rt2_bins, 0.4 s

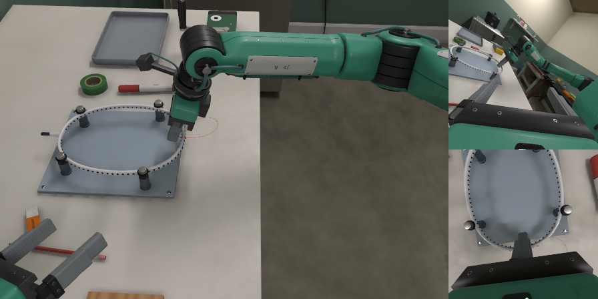R 727 -77 829, 24 19 -95, 63 -78 1, 0. L 585 242 965, 11 -99 -7, -89 -13 44, 110. Camera 219 363 1467, 45 -53 -72, -76 -65 0

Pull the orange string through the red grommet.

0 158 153 129 124 120 126 255 128 128 128 128 128 128 0
